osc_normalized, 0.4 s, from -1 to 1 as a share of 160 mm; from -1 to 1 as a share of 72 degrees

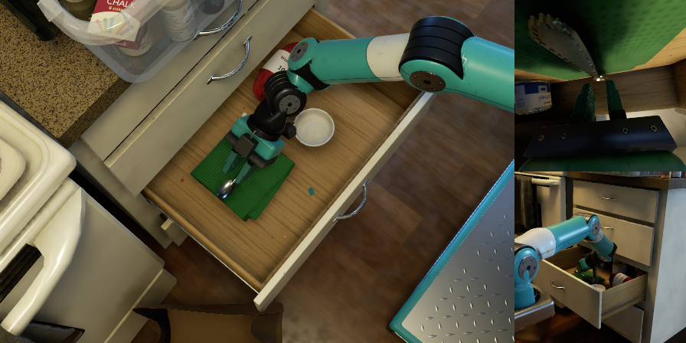R 758 277 55, 2 76 -65, -100 3 -1, 22. Camera 457 502 1171, 23 -21 -95, -76 -65 -4

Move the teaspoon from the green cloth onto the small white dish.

[-0.001, 0.001, -0.056, 0.000, 0.000, 0.000, 0.54]
